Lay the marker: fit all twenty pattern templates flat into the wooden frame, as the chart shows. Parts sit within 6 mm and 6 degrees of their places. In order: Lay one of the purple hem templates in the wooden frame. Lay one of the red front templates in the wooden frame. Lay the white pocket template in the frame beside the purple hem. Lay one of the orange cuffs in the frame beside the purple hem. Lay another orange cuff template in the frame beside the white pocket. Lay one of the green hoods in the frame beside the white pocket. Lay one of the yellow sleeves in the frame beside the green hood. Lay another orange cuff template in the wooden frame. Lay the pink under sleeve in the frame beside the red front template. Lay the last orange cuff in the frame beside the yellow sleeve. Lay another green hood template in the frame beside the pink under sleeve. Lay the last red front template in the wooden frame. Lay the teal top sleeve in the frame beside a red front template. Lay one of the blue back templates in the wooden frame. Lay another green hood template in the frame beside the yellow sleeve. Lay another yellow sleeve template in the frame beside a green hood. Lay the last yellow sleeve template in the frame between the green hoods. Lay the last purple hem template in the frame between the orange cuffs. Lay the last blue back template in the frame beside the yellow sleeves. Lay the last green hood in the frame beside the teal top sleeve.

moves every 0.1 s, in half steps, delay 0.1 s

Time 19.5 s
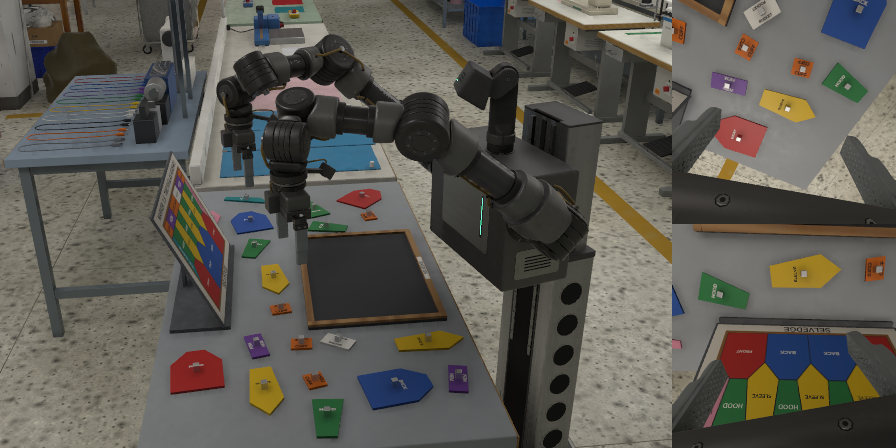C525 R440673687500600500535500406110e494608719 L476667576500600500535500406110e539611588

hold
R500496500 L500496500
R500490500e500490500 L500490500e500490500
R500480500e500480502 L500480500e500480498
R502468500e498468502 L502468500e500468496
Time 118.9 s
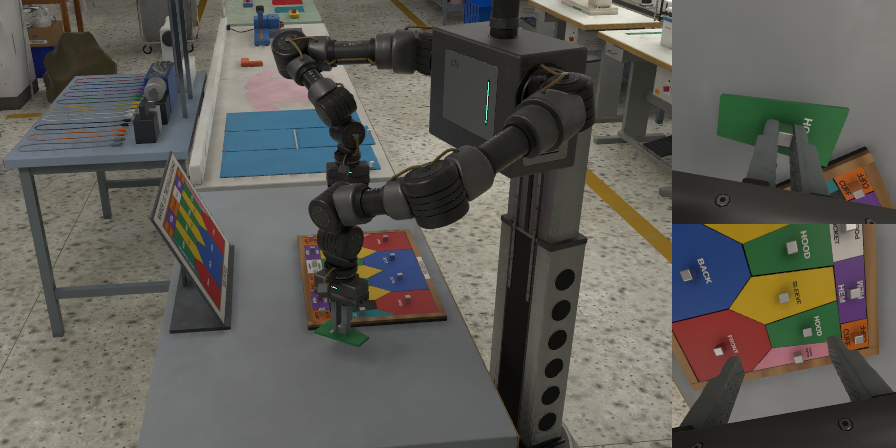C525 R501709718500600500400500490077e471612763 L500726602500600500413500550012e540633564

R433500547 L519500644500428500500e445496585
R443498539 L520500638500430500500e446494593
R457500529 L518506622500438498500e458506587
R470498519 L514512598502450500500e469506575
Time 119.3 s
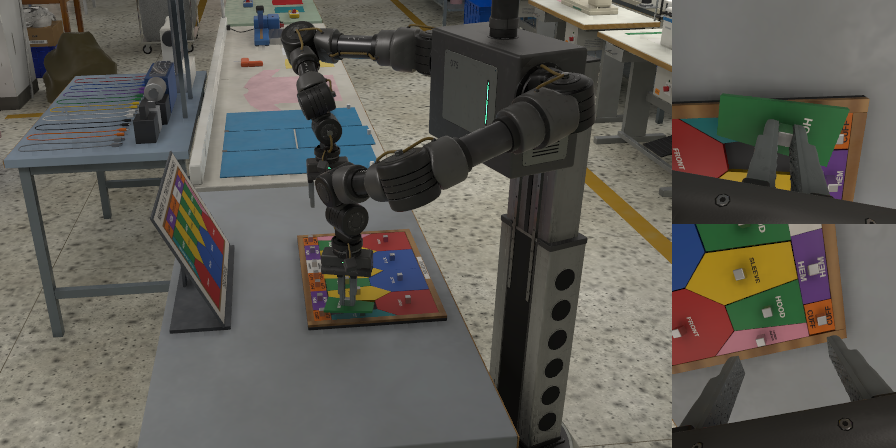C525 R490709726500600500400500490077e476610777 L504726629500600499400500507012e529632581

R486500510 L511528562502468500500e481512556
L505540534500482500500e491516538
L502532512
hold
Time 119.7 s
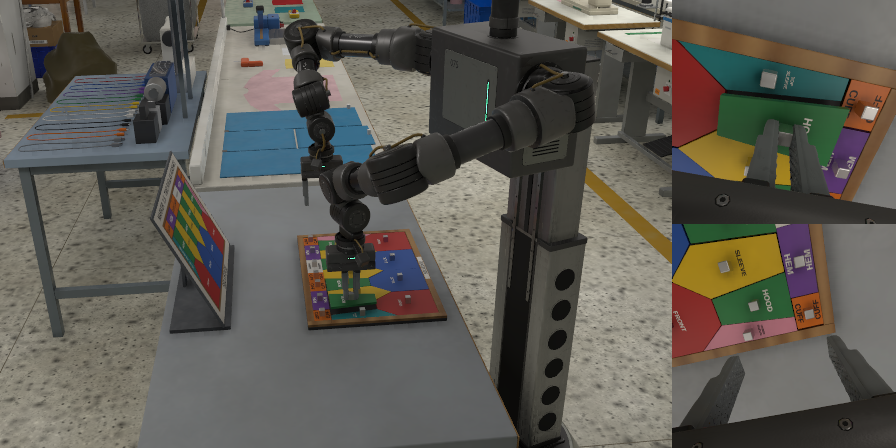C525 R488709727500600500400500490077e477610779 L505732638500600500400500491012e527635590

hold
hold
L502504498
R500500500 L500508498
L500514498
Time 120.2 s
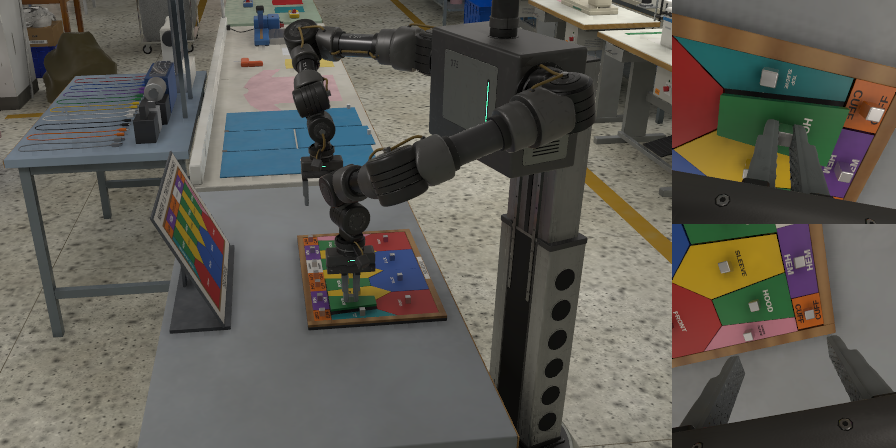C525 R488709727500600500400500490077e477610779 L505733638500600500400500491012e527636589

L500512500
L502510500
L500506502
L500504500
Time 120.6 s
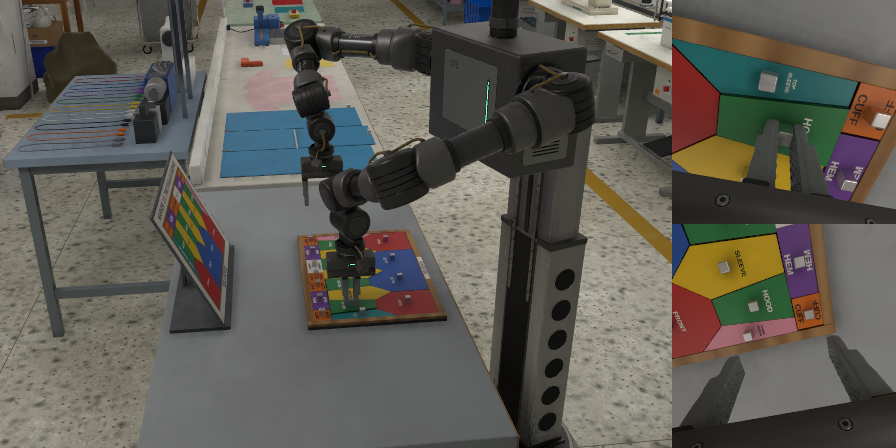C525 R488709727500600500400500490077e477610779 L505735638500600500400500491012e528637590

L500502500500498500519
hold
hold
hold
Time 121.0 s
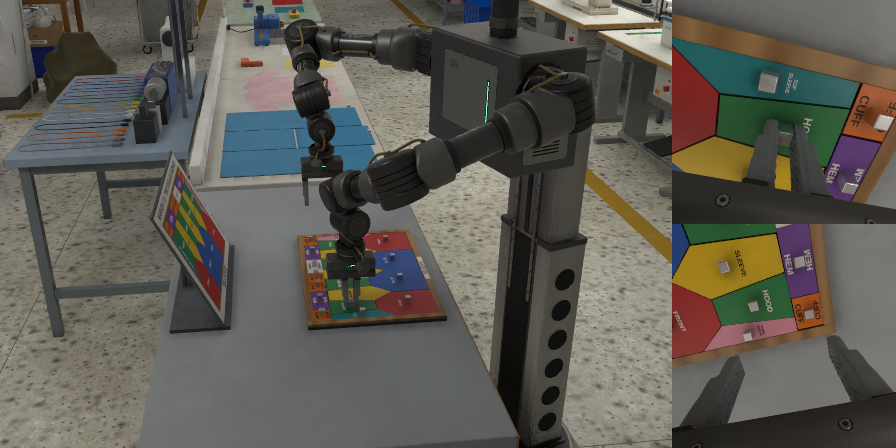C525 R488709727500600500400500490077e477610779 L505736638500600500400500490026e528637590

hold
hold
L500480500
L502458498
L510444484
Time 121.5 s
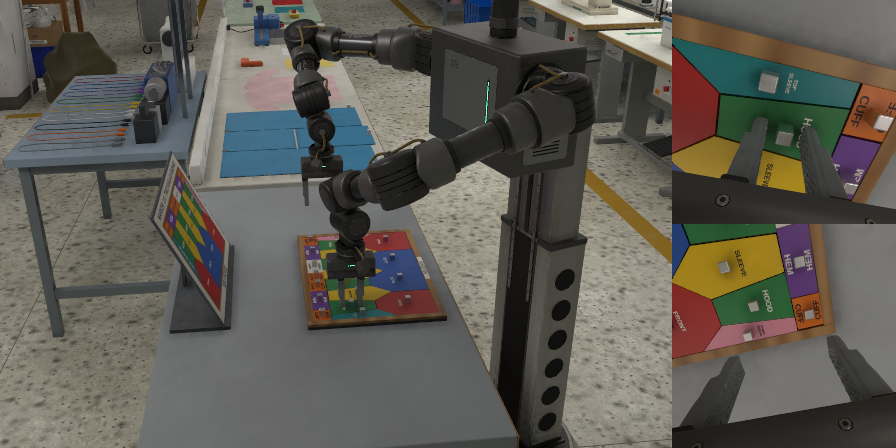C525 R488709727500600500400500490077e477610779 L505734638500600500401500490031e527635589

L525446466500502500540
L545450441500502500540
L559450421500500500540e532456409
L566442411500500500528e534428407
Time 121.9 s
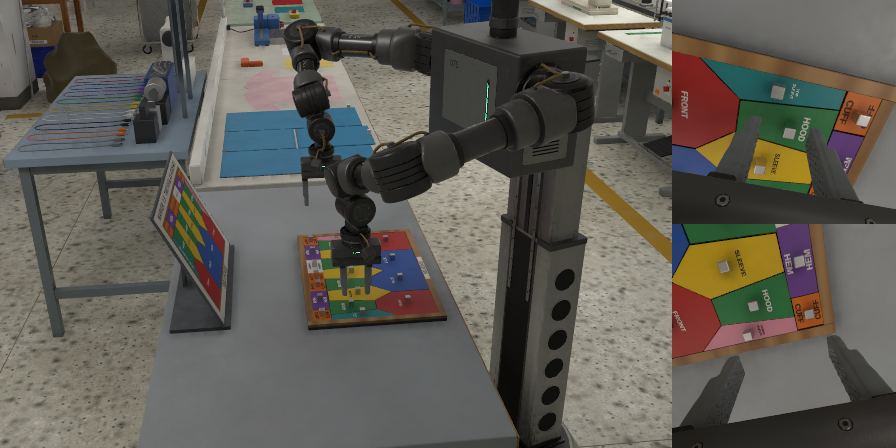C525 R488709727500600500400500490077e477610779 L511723630500600500400500491057e531628576

L561434417e535418415
L549440437
L535458457
L518478478
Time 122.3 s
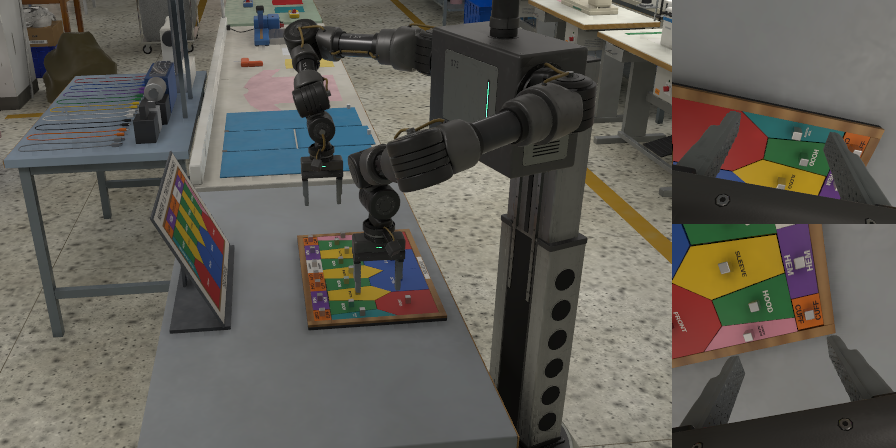C525 R488709727500600500400500490077e477610779 L522712616499600500400499491077e537616563

hold
hold
hold
L500500500
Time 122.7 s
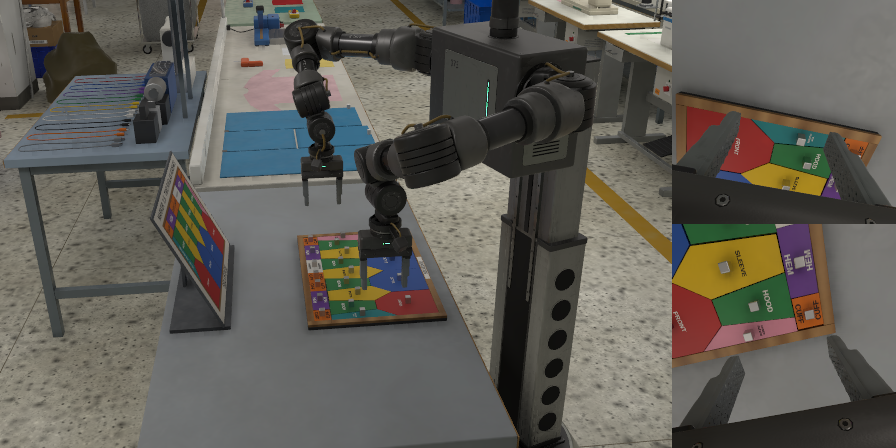C525 R488709727500600500400500490077e477610779 L523710614500600500400500491077e538615562

hold
hold
hold
hold
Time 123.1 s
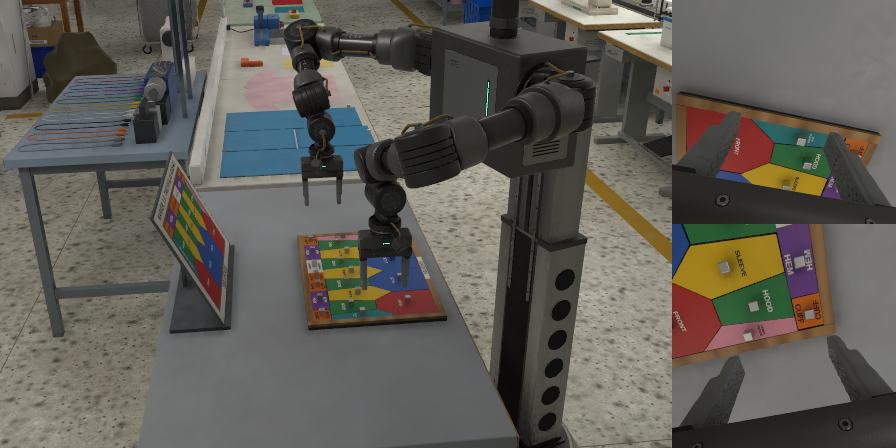C525 R488709727500600500400500490077e477610779 L523710614500600500400500491077e538615562

hold
hold
hold
hold
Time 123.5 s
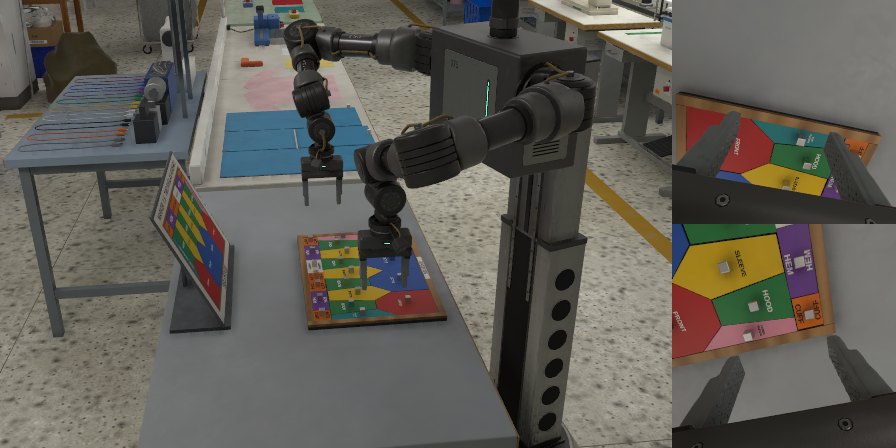C525 R488709727500600500400500490077e477610779 L523710614500600500400500491077e538615562

done
